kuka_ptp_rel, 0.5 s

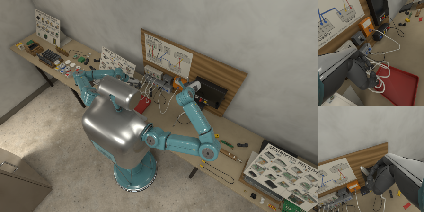R joints 148 73 -87 130 92 -84 117, 393 -244 593, 47 61 -64, 78 -62 -3, 0, tips 18 37 106, 19 53 108, 6 46 62. L joints 53 68 -62 121 74 -49 22, 413 202 184, -14 -23 -96, -84 54 0, 10, tips 17 -29 106, 18 -65 108, 6 -43 74. Torso joints 366. Base. Camera -272 -475 1418, 45 29 -84, 55 -83 1

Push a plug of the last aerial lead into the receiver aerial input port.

R: PTP_REL {A1 0.09, A2 0.14, A3 0.08, A4 0.04, A5 0.11, A6 -0.07, A7 -0.07}
L: PTP_REL {A1 0.00, A2 0.05, A3 0.01, A4 0.24, A5 -0.19, A6 -0.05, A7 0.25}
L: GRIP(10.6)
SET_base({forward 1.4, left 136.7, turn_left 0.00})
